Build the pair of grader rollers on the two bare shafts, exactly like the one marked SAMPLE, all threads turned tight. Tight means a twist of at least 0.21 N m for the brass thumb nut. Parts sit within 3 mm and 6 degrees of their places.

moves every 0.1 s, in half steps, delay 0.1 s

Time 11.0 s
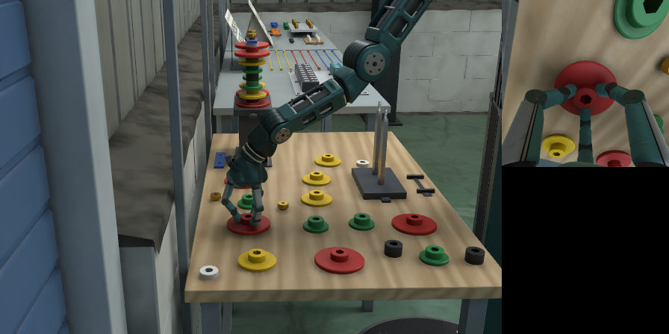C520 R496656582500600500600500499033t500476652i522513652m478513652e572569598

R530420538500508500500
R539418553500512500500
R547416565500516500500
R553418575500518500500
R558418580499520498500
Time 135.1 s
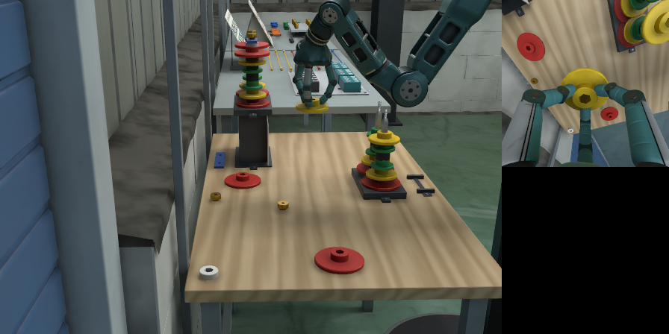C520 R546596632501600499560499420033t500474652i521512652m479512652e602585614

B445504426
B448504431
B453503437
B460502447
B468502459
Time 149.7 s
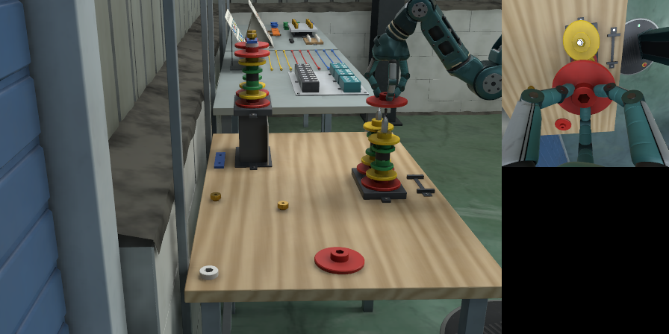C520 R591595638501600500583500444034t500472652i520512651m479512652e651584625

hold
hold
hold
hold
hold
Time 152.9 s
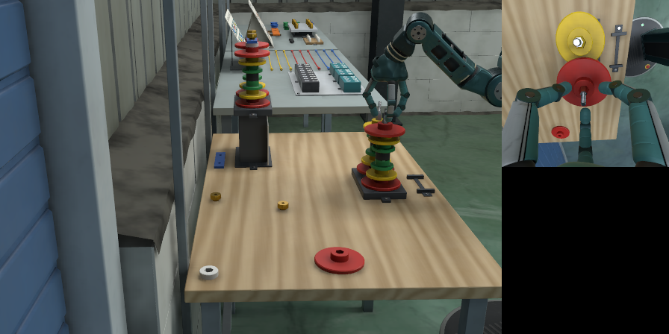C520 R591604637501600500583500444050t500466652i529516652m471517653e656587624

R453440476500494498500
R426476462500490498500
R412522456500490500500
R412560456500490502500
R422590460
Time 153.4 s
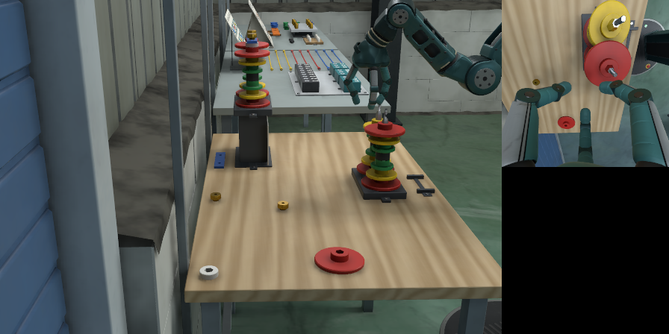C520 R572602628502600501587499451050t500466652i529517652m471517653e643579621

R437600467498496502500
R459590478
R477568487
R490538496
hold
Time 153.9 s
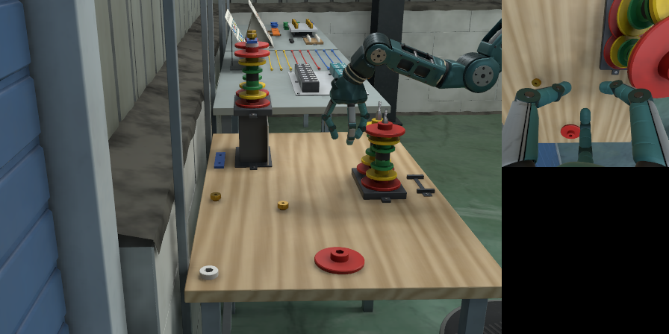C520 R562622623502600500588498452051t500466652i529517652m471517653e641578619

R502502500
hold
hold
hold
B502500504
B509500515
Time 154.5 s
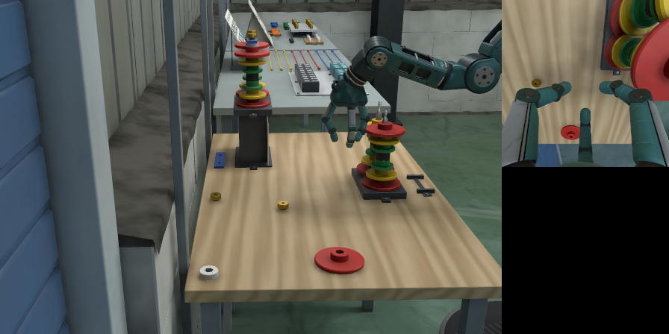C520 R562622623501600500588499452051t500466652i529517652m471517653e641578618

B519501531
R496502496502498500500 B529501547
B536502559
R493504493 B542503568
B545503573
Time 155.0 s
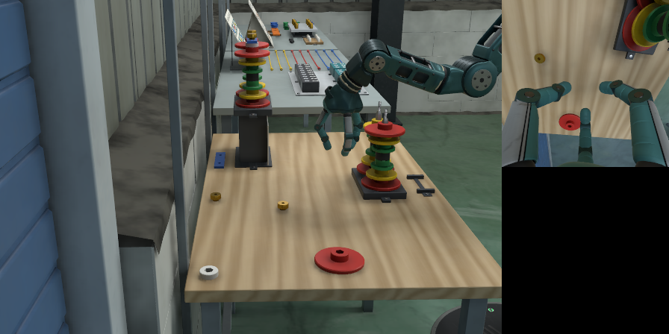C520 R553622595501600500594500467051t500466652i529517652m471517653e630578600

B545503571
R504498499 B543503569
B538502561
R502500501 B531502549
B522501536
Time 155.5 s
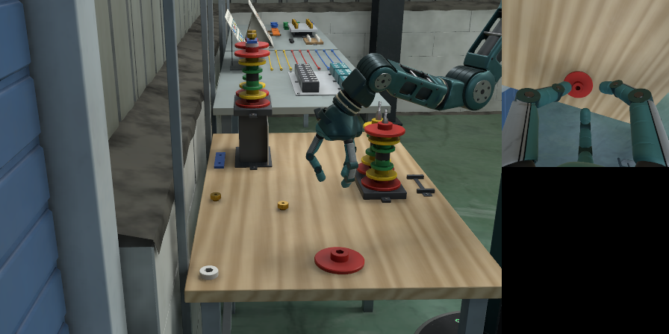C520 R546622546501600501600500491051t500466652i529517652m471517653e620578572

R502496505 B512501519
R503496508
R501496510
R502498505498500499500
hold
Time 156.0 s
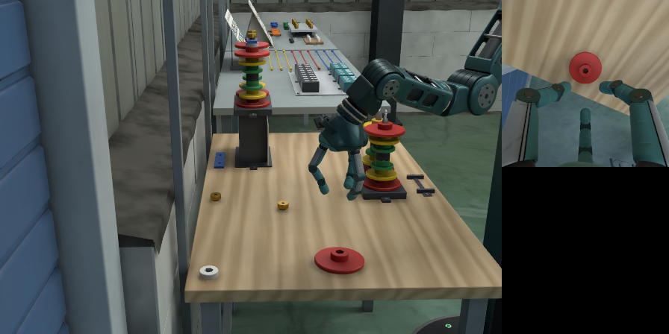C520 R546622538500600501600500496051t500466652i529517652m471517653e619578568

hold
R503518495
R506538494500498500500
R506566497
R503586499
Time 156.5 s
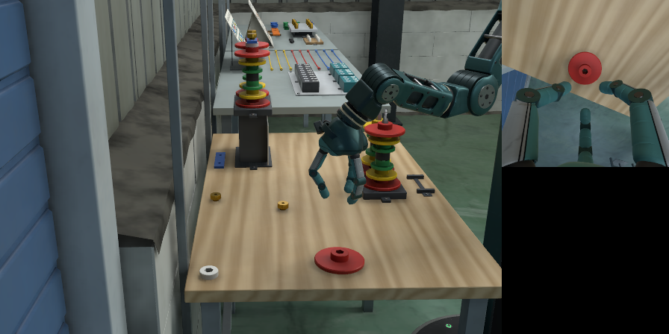C520 R547627537501600500600499496051t500466652i529517652m471517653e620579568

R502600501
R500596500
R500576500
R500550500
R502526501
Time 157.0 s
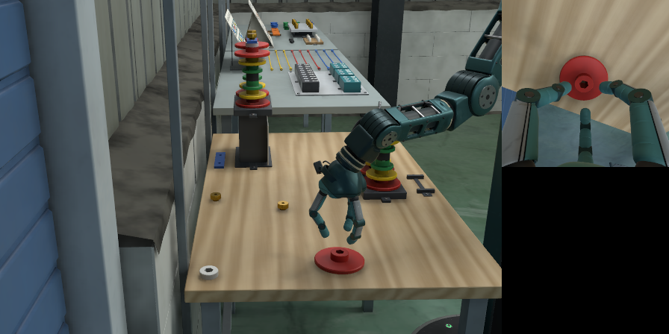C520 R547650537502600501600498497051t500466652i529517652m471517653e620579568

hold
hold
hold
R500510500
R500520500t500502500i498499500m502499500
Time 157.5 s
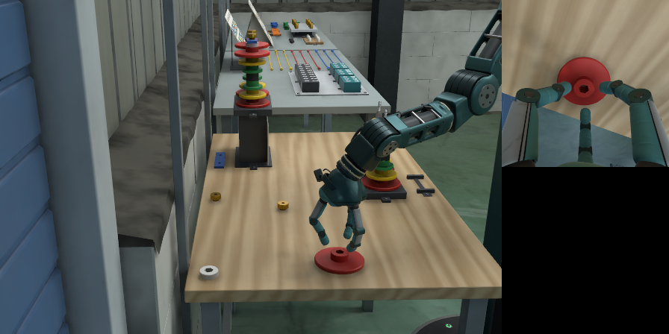C520 R547652537501600500600499497051t500466652i529517652m471517653e620579568

R498524499t500504499i495497499m505497499
R498524499t500502500i498499500m502499500
R498524499t500505500i496498500m504497500
R500522500i496498500m504498500
R500512500t500504500
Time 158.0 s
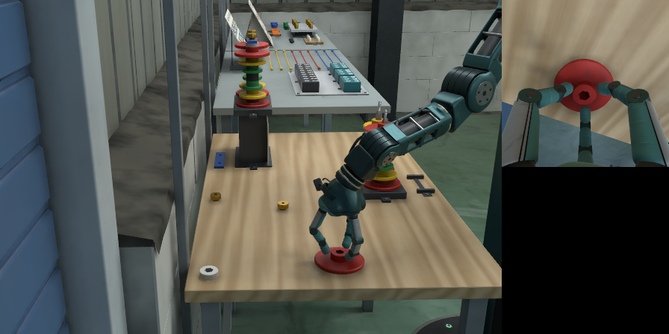C520 R547659537501600500600499497042t500471652i525515652m475515652e617576566

Rt500505500i496498500m504498500
Rt500499500i496498500m501499500
Rt500501500i500500501
Rt500505498i494497497m507496497
Rt500512496i489493494m513493494
Rt500514495i484491492m517490492
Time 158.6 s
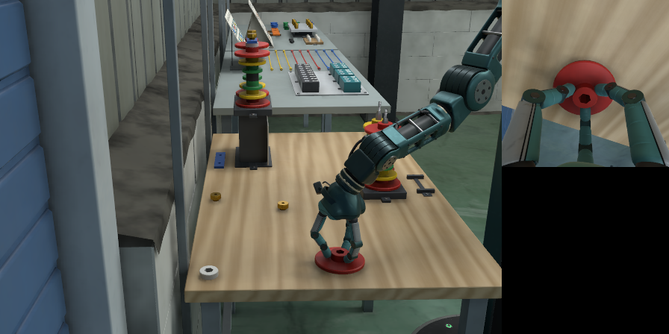C520 R547660537501600500600499497034t500474652i521512652m478513652e617576566

R499494502t500513495
R497468505500502500500
R495438518500506500500m515491493
R491416547500512500500
R488410577500518500500
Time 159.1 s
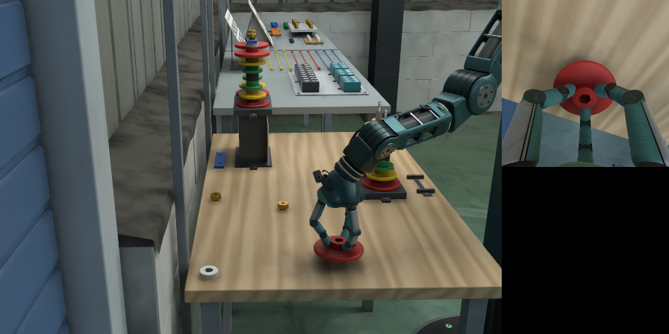C520 R546649541501600500600499492033t500474652i521512652m478512652e621580570

R485414599500524500500
R486422611501526498500
R490430615501528498500
R496432616501528498500
R505434616503528499500
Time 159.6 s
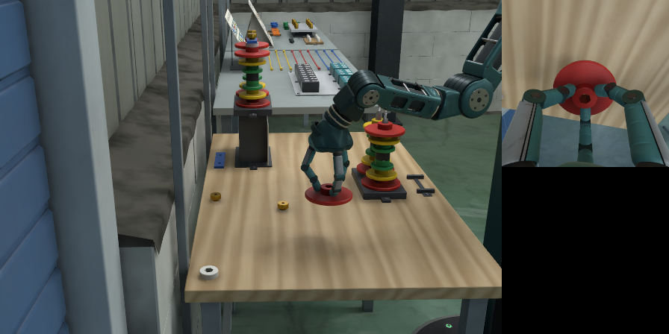C520 R543630567500600500596499471033t500474652i521512652m478512652e622583579

R510432617503530499500
R516434618501530498500
R521436618501530498500
R529442620503532499500
R536444619503532499500
